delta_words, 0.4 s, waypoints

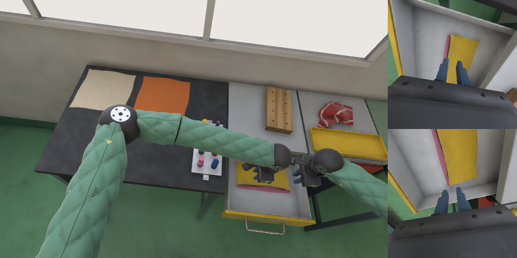R 489 837 280, 1 100 5, 8 -5 100, 20. L 322 838 292, 0 100 6, 9 -6 99, 20. Base. Camera 1709, 6 86 51, 100 -7 0

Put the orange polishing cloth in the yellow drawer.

R left 1 up 29 away 2 tipnear 1 open 18 L left 1 up 28 away 2 tipnear 1 open 18 B500500500
